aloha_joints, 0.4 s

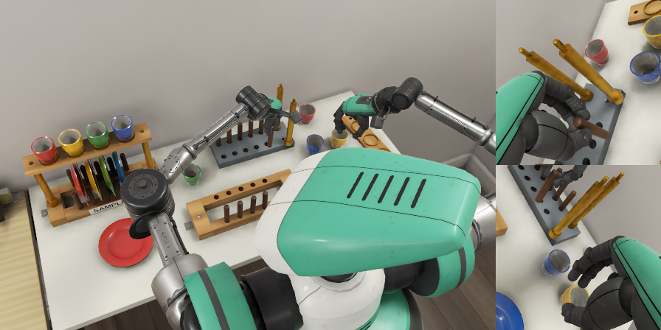R joints 92 91 -80 119 93 -57 -2, 461 -318 986, 1 0 -100, 86 50 0, 26, tips 15 26 124, 24 67 125, 6 67 125, -10 40 66, -22 39 59. L joints 96 11 -86 79 72 -60 27, 556 -128 974, -1 -1 -100, -71 70 0, 5, tips 15 -38 124, 24 -60 125, 6 -56 125, -10 -40 61, -21 -39 55. Torso joints 237. Base. Camera -208 277 1946, 55 -25 -80, -39 -92 2
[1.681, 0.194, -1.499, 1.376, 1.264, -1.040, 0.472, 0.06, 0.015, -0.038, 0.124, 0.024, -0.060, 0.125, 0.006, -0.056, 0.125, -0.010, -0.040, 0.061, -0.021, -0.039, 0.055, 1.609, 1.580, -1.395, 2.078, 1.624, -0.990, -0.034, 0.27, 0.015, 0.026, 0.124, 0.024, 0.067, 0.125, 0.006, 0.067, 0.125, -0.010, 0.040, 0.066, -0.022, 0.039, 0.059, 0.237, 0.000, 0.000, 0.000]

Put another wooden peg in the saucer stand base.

[1.727, 0.400, -1.531, 1.848, 1.183, -1.116, 0.766, 0.00, 0.016, -0.046, 0.122, 0.022, -0.055, 0.124, 0.006, -0.053, 0.123, -0.010, -0.040, 0.058, -0.021, -0.040, 0.052, 1.611, 1.581, -1.393, 2.080, 1.624, -0.993, -0.033, 0.27, 0.015, 0.026, 0.124, 0.024, 0.067, 0.125, 0.007, 0.067, 0.125, -0.010, 0.040, 0.065, -0.021, 0.039, 0.060, 0.236, 0.000, 0.000, 0.000]
